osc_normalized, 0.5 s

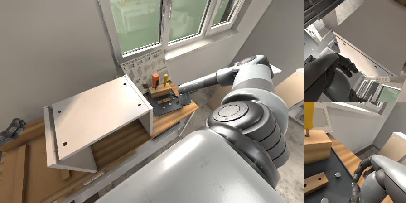R 445 -510 799, 23 9 -97, 34 -94 0, 3, tips 17 32 107, 25 57 109, 6 45 65, -13 42 58. L 495 274 1208, 73 -68 -7, 62 62 48, 64, tips 17 -7 124, 27 -87 125, 6 -87 124, -16 -87 121. Base. Head -33 54. Camera 112 -39 1518, 50 -32 -80, -54 -84 0

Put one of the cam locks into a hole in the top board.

[-0.002, -0.002, 0.100, 0.000, 0.000, 0.027, 0.99, 0.000, 0.000, 0.000, 0.000, 0.000, 0.000, 0.000, 0.000, 0.000, -0.001, -0.007, 0.010, 0.000, 0.000, 0.000, 0.000, 0.000, 0.000, -0.33, 0.000, 0.000, 0.000, 0.000, 0.000, 0.000, 0.000, 0.000, 0.000, 0.000, 0.000, 0.000, 0.000, 0.000, 0.000, 0.000, 0.000]
